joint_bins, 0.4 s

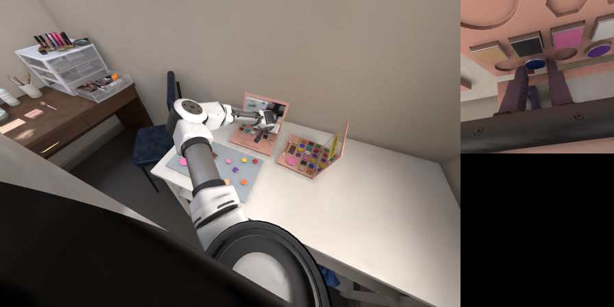R joints -54 99 116 92 -64 -36 122, 903 113 30, 61 -1 -79, 1 100 0, 25. Torso joints 617. Base. Camera 238 32 622, 56 27 -78, 43 -90 0

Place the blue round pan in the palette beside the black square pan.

128 128 128 128 129 128 128 92 128 128 128 128
